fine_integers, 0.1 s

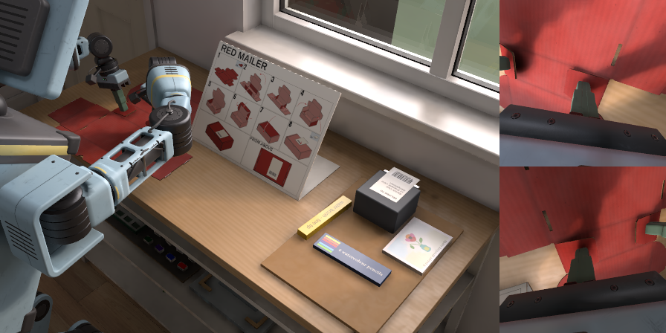R 646 21 31, 4 28 -96, 10 96 28, 0. L 662 172 20, -3 -30 -95, 10 95 -30, 0. Base. Camera -374 -970 1009, 65 41 -64, 54 -84 0
64571,2106,3136,1570,30838,4395,0,66163,17185,1961,-1580,-30905,4785,0,0,0,0

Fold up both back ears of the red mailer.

64795,2462,1727,1560,30742,4764,0,66180,16972,861,-1585,-30871,4774,0,0,0,0
